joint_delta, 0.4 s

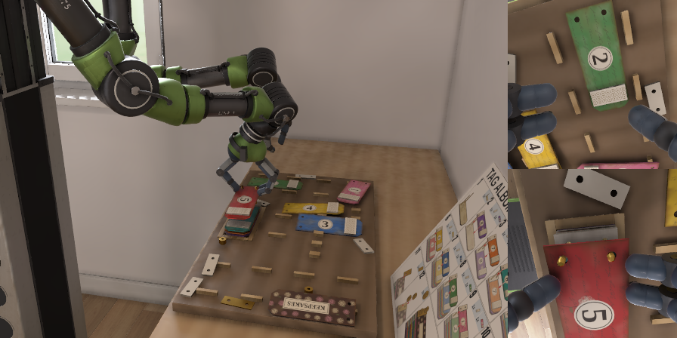R joints -44 25 58 29 -109 45, 400 159 78, 3 7 -100, 100 0 3, 45, tips 0 -31 129, 12 31 131, -12 31 131. L joints 9 -8 109 -34 -80 -120, 429 342 132, 1 0 -100, 35 94 0, 50, tips 0 34 131, 12 -33 133, -12 -33 133. Torso joints 783. Base. Camera 638 -930 583, -19 91 -37, 98 21 1

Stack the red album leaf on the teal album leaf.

R497516457493512497485t500515494i500487495m500487495 L500500500500500500501t500500500i500500500m500500500 B500500500
